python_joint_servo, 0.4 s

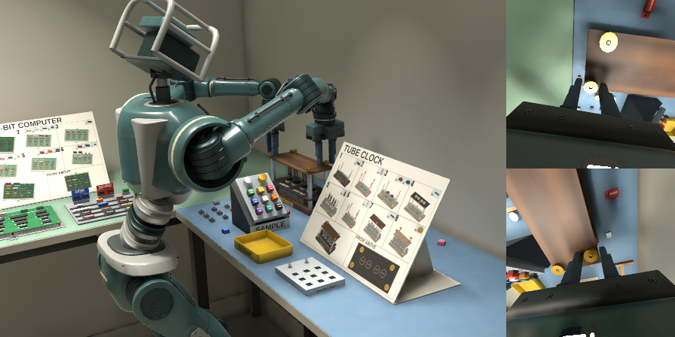R joints 111 -6 -123 53 -51 77 141, 547 31 955, 0 0 -100, 100 -5 0, 32. L joints 104 49 -100 98 99 -90 -138, 476 240 956, -1 1 -100, -12 -99 -1, 32. Torso joints 340. Base. Camera -531 -1579 1512, 44 85 -28, 88 -47 -5
right.servo_j([1.945, -0.106, -2.153, 0.929, -0.885, 1.350, 2.461])
right.gripper.move(0.032)
left.servo_j([1.811, 0.851, -1.740, 1.709, 1.730, -1.572, -2.417])
left.gripper.move(0.032)
torso.move(0.340)
base.move(0.000, 0.000, 0.000)

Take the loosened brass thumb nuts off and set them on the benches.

right.servo_j([1.917, -0.090, -2.088, 0.928, -0.956, 1.380, 1.983])
right.gripper.move(0.015)
left.servo_j([1.840, 0.850, -1.778, 1.707, 1.750, -1.552, -1.919])
left.gripper.move(0.014)
